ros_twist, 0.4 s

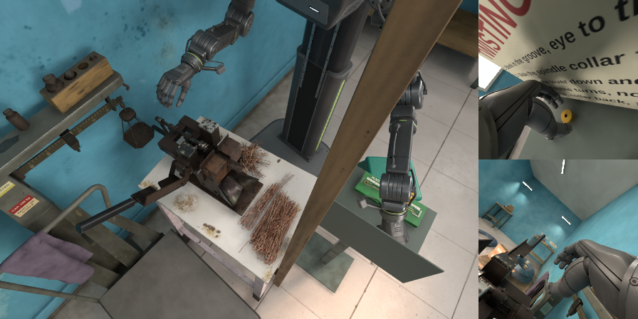R 537 -82 285, 64 18 -75, 72 20 67, 35, tips 12 15 105, 18 63 106, 3 63 105, -10 64 102, -23 65 92. L 346 575 72, 0 0 -100, -53 -85 0, 36, tips 13 -15 105, 20 -64 106, 5 -64 105, -8 -34 56, -18 -33 50. Base. Camera 771 460 925, -33 -38 -87, -73 69 -2

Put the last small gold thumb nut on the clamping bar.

right_twist: {linear: {x: -0.001, y: 0.000, z: 0.000}, angular: {x: 0.00, y: 0.00, z: 0.00}}
right_gripper: {position: 0.036}
right_thumb: {thumb_x: 0.000, thumb_y: 0.000, thumb_z: 0.000}
right_index: {index_x: 0.000, index_y: 0.000, index_z: 0.000}
right_middle: {middle_x: 0.000, middle_y: 0.000, middle_z: 0.000}
right_ring: {ring_x: 0.000, ring_y: 0.000, ring_z: 0.000}
right_little: {little_x: 0.000, little_y: 0.000, little_z: 0.000}
left_twist: {linear: {x: 0.000, y: 0.000, z: -0.029}, angular: {x: 0.00, y: 0.00, z: 0.00}}
left_gripper: {position: 0.036}
left_thumb: {thumb_x: 0.000, thumb_y: 0.000, thumb_z: 0.000}
left_index: {index_x: 0.000, index_y: 0.000, index_z: 0.000}
left_middle: {middle_x: 0.000, middle_y: 0.000, middle_z: 0.000}
left_ring: {ring_x: 0.000, ring_y: 0.000, ring_z: 0.000}
left_little: {little_x: 0.000, little_y: 0.000, little_z: 0.000}
cmd_vel: {linear: {x: 0.000, y: 0.000}, angular: {z: 0.000}}
